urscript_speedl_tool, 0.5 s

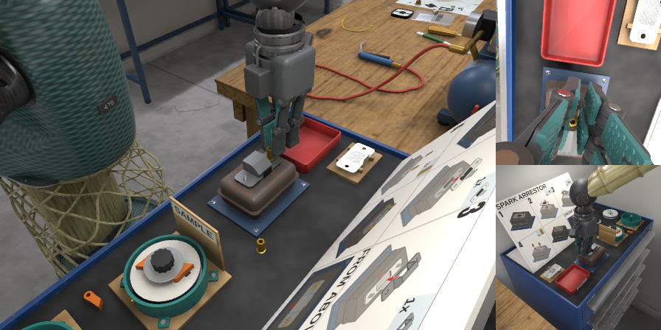R 30 349 447, 1 100 -1, 65 -1 -76, 9. Camera 438, -4 67 74, 100 5 0

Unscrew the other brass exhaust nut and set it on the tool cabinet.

speedl(in_tool([-0.004, -0.008, 0.000, 0.00, 0.00, -0.46]), a=5)
rq_move(199)
